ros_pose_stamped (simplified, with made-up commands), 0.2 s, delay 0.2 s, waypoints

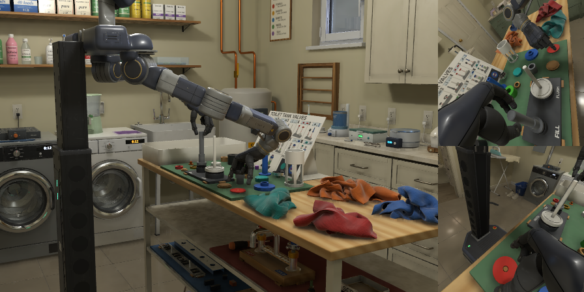R 418 -316 62, -40 -14 -91, -33 94 0, 54, tips 15 -2 125, 15 91 128, 6 44 74, -9 40 66, -21 39 59. L 440 45 199, 0 1 -100, -64 77 1, 25, tips 15 -27 124, 24 -68 125, 6 -67 125, -10 -40 66, -21 -39 60. Base. Camera -468 -1840 451, 46 87 -15, 88 -47 0
right_pose: {position: {x: 0.4183, y: -0.3156, z: 0.0623}, orientation: {x: 0.166, y: -0.962, z: 0.037, w: 0.213}}
right_gripper: {position: 0.0542}
right_thumb: {thumb_x: 0.0151, thumb_y: -0.0018, thumb_z: 0.1247}
right_index: {index_x: 0.0154, index_y: 0.0911, index_z: 0.1276}
right_middle: {middle_x: 0.0064, middle_y: 0.0437, middle_z: 0.0741}
right_ring: {ring_x: -0.0095, ring_y: 0.0402, ring_z: 0.0656}
right_little: {little_x: -0.0213, little_y: 0.0393, little_z: 0.0593}
left_pose: {position: {x: 0.4397, y: 0.0449, z: 0.1989}, orientation: {x: -0.341, y: 0.940, z: 0.004, w: 0.000}}
left_gripper: {position: 0.0255}
left_thumb: {thumb_x: 0.0153, thumb_y: -0.0268, thumb_z: 0.1241}
left_index: {index_x: 0.0237, index_y: -0.0677, index_z: 0.1252}
left_middle: {middle_x: 0.0060, middle_y: -0.0669, middle_z: 0.1250}
left_ring: {ring_x: -0.0100, ring_y: -0.0401, ring_z: 0.0660}
left_little: {little_x: -0.0210, little_y: -0.0389, little_z: 0.0599}
base: {forward: 0.0000, left: 0.0000, turn_left: 0.000}

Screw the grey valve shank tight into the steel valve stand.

right_pose: {position: {x: 0.4184, y: -0.3164, z: 0.0623}, orientation: {x: 0.161, y: -0.962, z: 0.036, w: 0.216}}
right_gripper: {position: 0.0548}
right_thumb: {thumb_x: 0.0151, thumb_y: -0.0021, thumb_z: 0.1246}
right_index: {index_x: 0.0154, index_y: 0.0963, index_z: 0.1252}
right_middle: {middle_x: 0.0063, middle_y: 0.0438, middle_z: 0.0741}
right_ring: {ring_x: -0.0099, ring_y: 0.0404, ring_z: 0.0660}
right_little: {little_x: -0.0214, little_y: 0.0393, little_z: 0.0588}
left_pose: {position: {x: 0.4410, y: 0.0444, z: 0.1996}, orientation: {x: -0.651, y: 0.759, z: 0.002, w: -0.001}}
left_gripper: {position: 0.0254}
left_thumb: {thumb_x: 0.0153, thumb_y: -0.0275, thumb_z: 0.1240}
left_middle: {middle_x: 0.0059, middle_y: -0.0666, middle_z: 0.1250}
left_ring: {ring_x: -0.0100, ring_y: -0.0403, ring_z: 0.0660}
left_little: {little_x: -0.0206, little_y: -0.0389, little_z: 0.0599}
base: {forward: 0.0002, left: 0.0001, turn_left: 0.000}
